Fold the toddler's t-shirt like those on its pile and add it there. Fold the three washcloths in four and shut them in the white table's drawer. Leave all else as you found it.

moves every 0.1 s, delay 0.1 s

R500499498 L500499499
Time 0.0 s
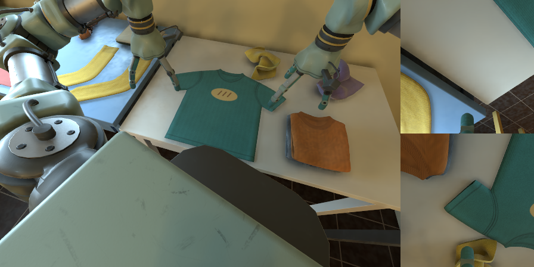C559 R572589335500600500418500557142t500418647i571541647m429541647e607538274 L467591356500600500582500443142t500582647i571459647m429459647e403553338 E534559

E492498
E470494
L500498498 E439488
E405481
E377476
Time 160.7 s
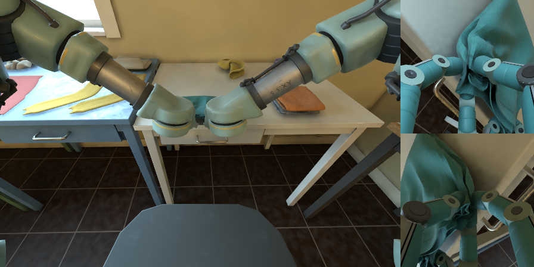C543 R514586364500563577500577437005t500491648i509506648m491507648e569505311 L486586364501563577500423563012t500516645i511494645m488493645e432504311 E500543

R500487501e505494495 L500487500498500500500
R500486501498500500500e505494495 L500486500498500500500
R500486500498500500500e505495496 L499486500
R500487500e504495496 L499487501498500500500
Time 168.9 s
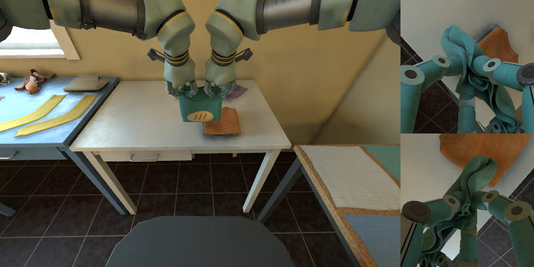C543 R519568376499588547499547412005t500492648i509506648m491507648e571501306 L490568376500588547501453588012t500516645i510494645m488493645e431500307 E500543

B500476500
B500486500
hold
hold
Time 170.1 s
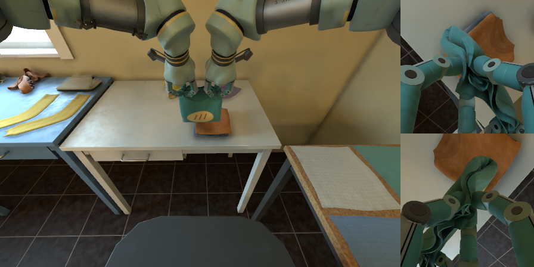C543 R511568376499588547500547412005t500492648i508506648m491507648e568502308 L482568376500588547499453588012t500516645i510494645m488493645e428501307 E500543

R500499497 L499499497 B501500500
R500499496 L500499496 B502500500
R500498495 L500498495 B504500500
R500499494 L500499494 B505500500
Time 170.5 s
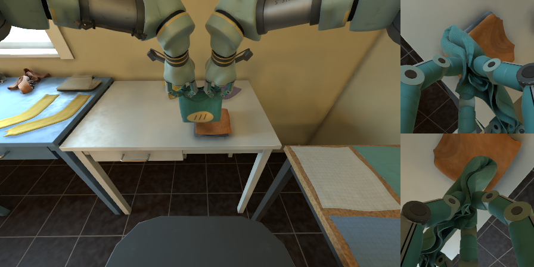C543 R511568376499588547501547412005t500492648i508506648m491507648e568502308 L482569376500588547499453588012t500516645i510494645m488493645e427501307 E500543

R500499493 L499499493 B506500500
R500499491 L499499491 B506500500
R499498490 L499498490 B507500500
R499498488 L500498488 B509500500
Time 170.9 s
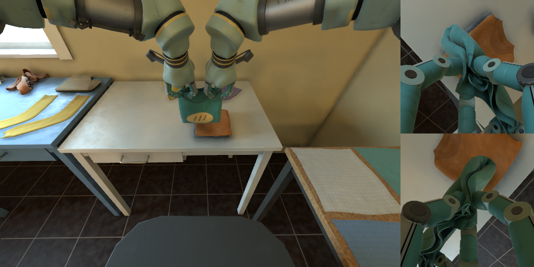C543 R513565374499588547501547412005t500492648i508506648m491507648e571498307 L484565373500588547499453588012t500516645i510494645m488493645e429497305 E500543

R499498488 L500499487 B510500500
R500499487 L500499487 B511499500
R500499486 L499499486 B511499500
R500498484 L499498484 B512499500
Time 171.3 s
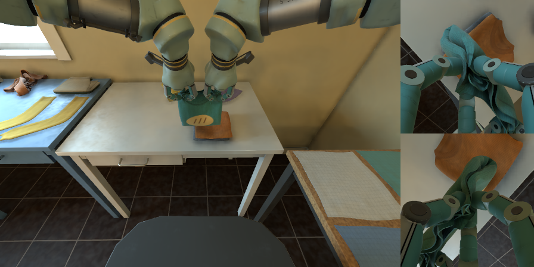C543 R513568369499588547501547412005t500492648i508506648m491507648e572499305 L484568369500588547499453588012t500516645i510494645m488493645e428498303 E500543

R499498483 L499498483 B513500500
R498498482 L499499482 B514500500
R499499482 L499499482 B515500499
R499500481 L499499481 B515499499
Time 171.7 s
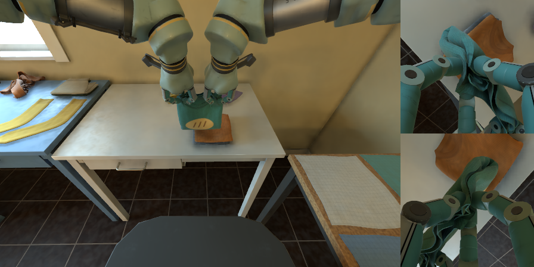C543 R513566363500588547499547412005t500492648i508506648m491507648e573496302 L485567363501588547500453588012t500516645i510494645m488493645e426495302 E500543

R500499480 L499499480 B516499500
R500499479 L499499479 B516499500
R500498479 L499498479 B517500500
R499499479 L499498479 B517500500
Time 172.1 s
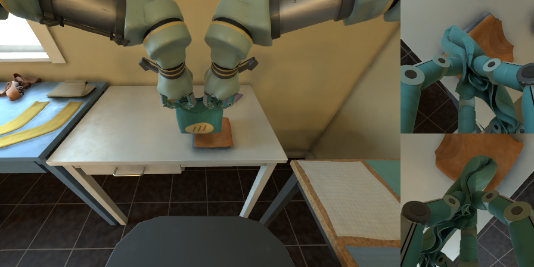C543 R514568355500588547500547412005t500492648i508506648m491507648e575496299 L485569355500588547500453588012t500516645i510494645m488493645e425495298 E500543

R498499478 L499498479 B517500500
R498499478 L499499478 B517499500
R499498477 L499499477 B518499500
R500498478 L499499477 B518499500
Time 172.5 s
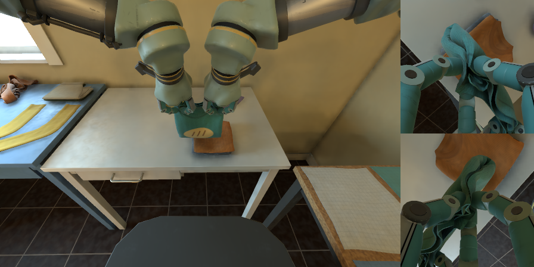C543 R507567352499588547501547412005t500492648i508506648m491507648e570493301 L478567352500588547499453588012t500516645i510494645m488493645e417492298 E500543

R500499478 L499499478 B518499499
R499499478 L499499478e499494493 B517499499
R499499478 L499499478 B517500500
R499499478e499494494 L499499478 B517500500
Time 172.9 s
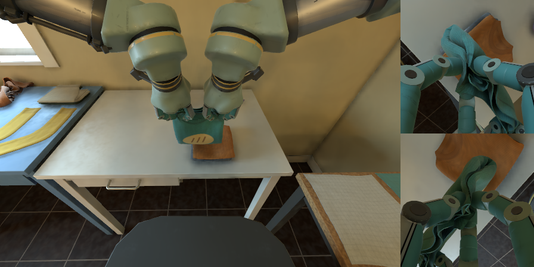C543 R514567343499588547500547412005t500492648i509506648m491507648e577490296 L485567343500588547500453588012t500516645i510494645m488493645e423490294 E500543

R499499478 L499499478 B517500500
R499499479 L499499479 B517499500
R499499480 L499498480 B516499500
R500499480 L499499480 B516499500
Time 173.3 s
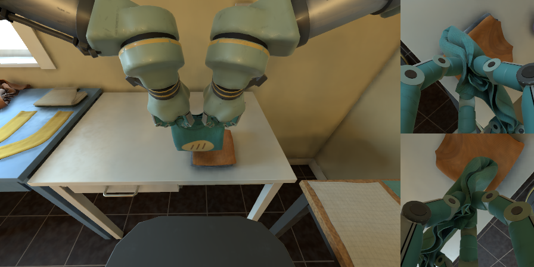C544 R512568335499588547500547412005t500492648i508506648m491507648e576490293 L483568335500588547500453588012t500516645i510494645m488493645e420489291 E500543

R500499480 L500499480 B515500500
R499498481 L499499481 B515500500
R499498483 L499499482 B514500500
R499499483 L499498483 B513499500
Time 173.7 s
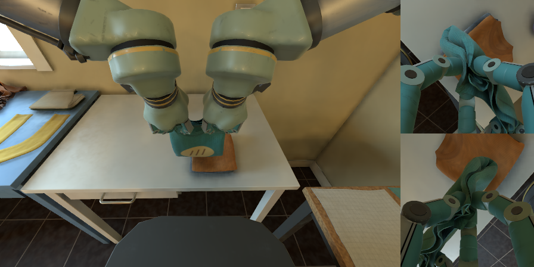C543 R511567328499588547501547412005t500492648i509506648m491507648e575487292 L482567328500588547499453588012t500516645i510494645m488493645e420487288 E500543

R499499484 L500499484 B512499500
R500499484 L500498485 B511499500
R500498486 L500499486500499500500 B510500500
R500499487 L499499487 B509500500
